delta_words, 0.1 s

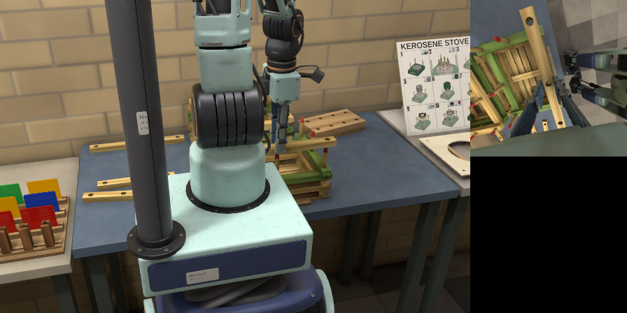R 97 544 985, 0 100 0, 22 0 -98, 23. Base. Camera 726, 0 51 86, 100 1 0

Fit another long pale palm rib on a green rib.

R down 11 away 1 tipaway 0 close 23 B500500500
